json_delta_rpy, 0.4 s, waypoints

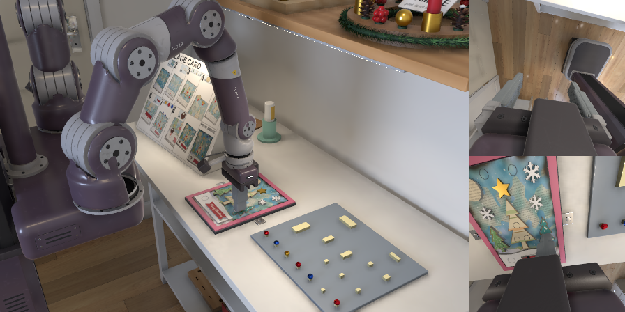R 389 -105 813, 0 0 -100, 0 -100 0, 0. L 109 448 901, 0 -1 -100, 0 -100 1, 94. Base. Camera -91 -960 1495, 42 77 -48, 87 -49 -3

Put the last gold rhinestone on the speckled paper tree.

{"right": {"position": {"x": 3.8, "y": -158.9, "z": 18.5}, "rotation": {"roll": 0.2, "pitch": -0.1, "yaw": -0.1}, "grip": 0.28}, "left": {"position": {"x": 0.1, "y": -0.1, "z": 0.4}}, "base": {"forward": 0.1, "left": 0.0, "turn_left": 0.0}}
